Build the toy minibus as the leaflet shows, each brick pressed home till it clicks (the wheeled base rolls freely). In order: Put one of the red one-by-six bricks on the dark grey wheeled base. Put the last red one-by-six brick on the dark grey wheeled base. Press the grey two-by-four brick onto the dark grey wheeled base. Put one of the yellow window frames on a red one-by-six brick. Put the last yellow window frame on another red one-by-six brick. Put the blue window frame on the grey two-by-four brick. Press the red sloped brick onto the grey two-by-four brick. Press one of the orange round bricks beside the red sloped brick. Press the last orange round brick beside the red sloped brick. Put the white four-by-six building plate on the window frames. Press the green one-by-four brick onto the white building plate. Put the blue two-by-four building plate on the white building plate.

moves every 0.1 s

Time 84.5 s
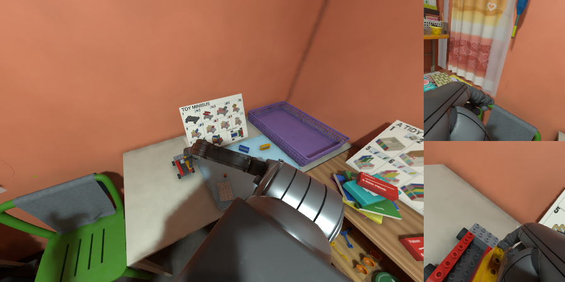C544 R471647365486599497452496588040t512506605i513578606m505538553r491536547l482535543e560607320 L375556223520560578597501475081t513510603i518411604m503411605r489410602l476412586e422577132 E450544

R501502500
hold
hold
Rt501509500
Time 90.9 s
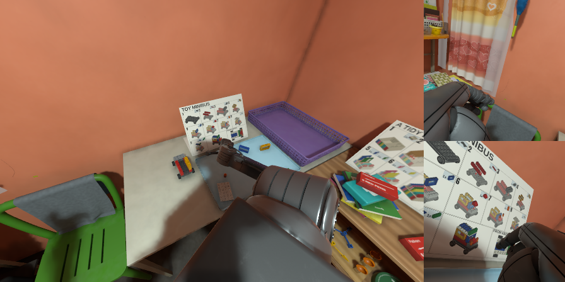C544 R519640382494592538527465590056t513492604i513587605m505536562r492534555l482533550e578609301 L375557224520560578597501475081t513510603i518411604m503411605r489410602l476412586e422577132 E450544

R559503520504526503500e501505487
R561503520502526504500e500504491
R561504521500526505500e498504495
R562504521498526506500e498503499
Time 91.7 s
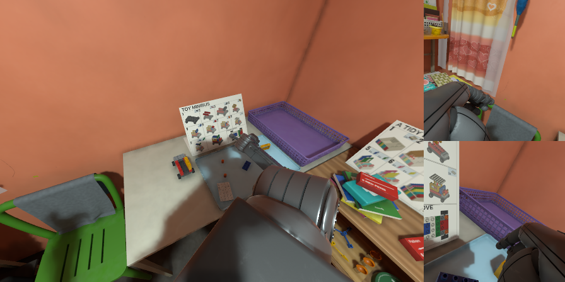C544 R557643396502594535574475563056t513492604i513587605m505536562r492534555l482533550e578610299 L375557223520560578597501475081t513510603i518411604m503411605r489410602l476412586e422577132 E450544

R562508521494524511500e495496517
R562510521494523511500e493494521
R561512521493523510500e492492525
R557515519494521509500e490491527
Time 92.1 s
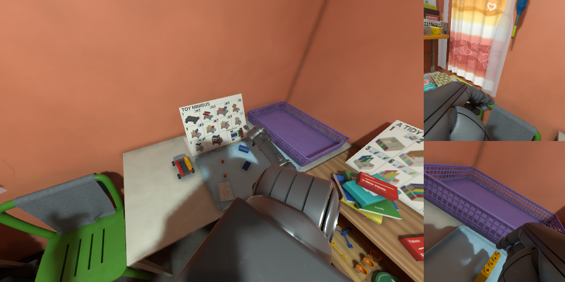C544 R576647402499596528589488544056t513492604i513587605m505536562r492534555l482533550e576608305 L375557223520560578597501475081t513510603i518411604m503411605r489410602l476412586e422577132 E450544

R549517517495519507500e489490527
R537518512497515505500
R524517508498510503500
R513512503
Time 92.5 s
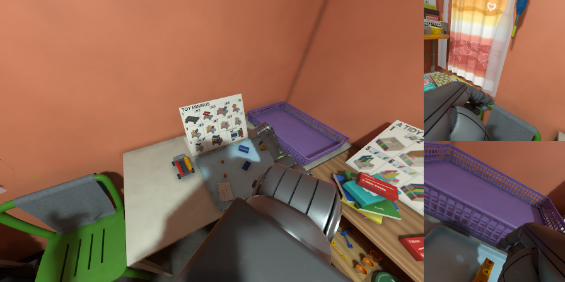C544 R587652406498597525595495530056t513492604i513587605m505536562r492534555l482533550e573606312 L375557223520560578597501475081t513510603i518411604m503411605r489410602l476412586e422577132 E450544

R506507501
R503502500500501500500
R501501499
hold
R500500499
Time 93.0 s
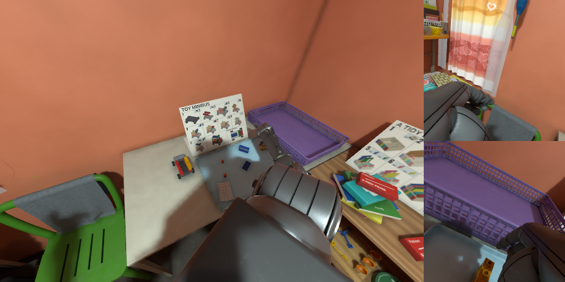C544 R588654406498597525596495528056t513492604i513587605m505536562r492534555l482533550e572606313 L375557223520560578597501475081t513510603i518411604m503411605r489410602l476412586e422577132 E450544

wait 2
R500506499t500506500i500495500
R500513499
R500517499i500494500
R500517499t500504500i500494500
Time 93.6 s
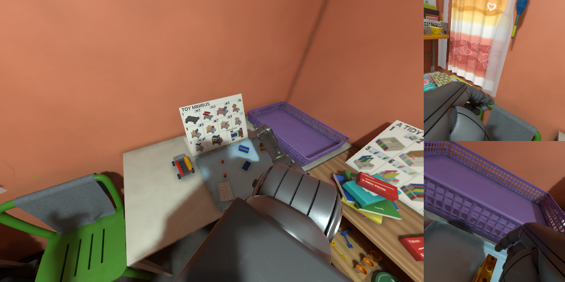C544 R588657406498597525596495528048t513498604i513581605m505536562r492534555l482533550e571606313 L375557223520560578597501475081t513510603i518411604m503411605r489410602l476412586e422577132 E450544

Rt500505500i500493500
R500506498t500506500i500493500
Rt500505500i500494500
R501501499t500503500i500496500
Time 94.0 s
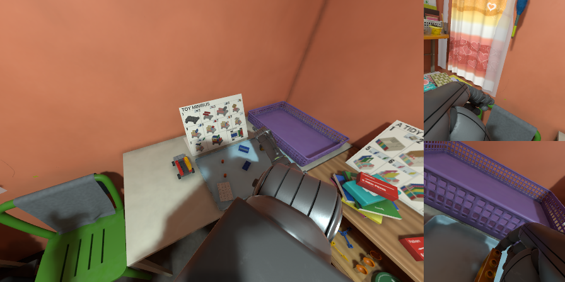C544 R588659406498597525596495528041t513502604i513575605m505536562r492534555l482533550e570607313 L375557223520560578597501475081t513510603i518411604m503411605r489410602l476412586e422577132 E450544

Rt499507501i500491501m500500499r500500499l500500499
Rt499512500i500487500m500500497r500500498l501500498
Rt500513500i501487500
R500500499t500513500i501487500m500500497r500500498l501501498
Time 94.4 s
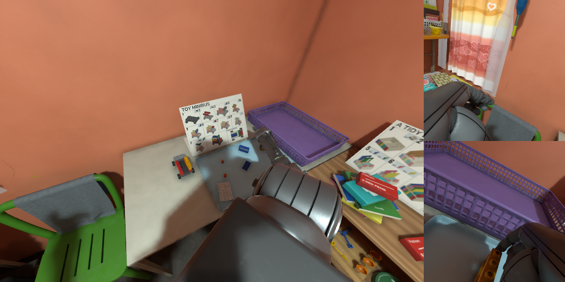C544 R588659406498597525596495528040t513502604i513574605m505536560r492534553l482533548e570607313 L375557224520560578597501475081t513510603i518411604m503411605r489410602l476412586e422577132 E450544

R500498499t500513500m500500497r500500498l501500498
R500496499r500500498
R501493499m500500497r500500498l500500498
R501490500
